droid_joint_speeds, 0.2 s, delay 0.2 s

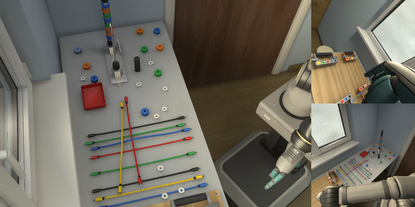R joints -20 0 8 97 -21 51 36, 474 178 446, 0 0 -100, 100 0 0, 61, tips 13 -11 103, 13 89 104, 5 37 63. Torso joints 576. Base. Camera 973 270 1344, -35 -45 -82, -79 62 0

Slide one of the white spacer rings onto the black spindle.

[0.00, 0.00, 0.00, 0.00, 0.00, 0.00, 0.01, 0.25, 0.000, 0.000, 0.000, 0.000, 0.000, 0.000, 0.000, 0.000, 0.000, 0.000, 0.029, -0.212, 0.00]
